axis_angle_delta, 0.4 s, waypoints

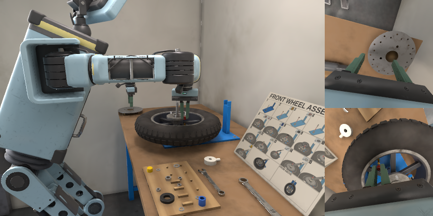R 514 -45 156, 0 0 -100, -91 41 0, 11. L 354 595 85, -1 6 -100, 1 100 6, 78. Base. Camera 158 -994 449, 25 94 -25, 97 -26 -2

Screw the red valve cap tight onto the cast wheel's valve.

right position: -0.1 -0.1 -1.7; rotation: 0.74 -0.67 -0.05 0.4; gripper: 0.0
left position: 0.0 0.0 0.0
base: 0.0 0.0 0.0
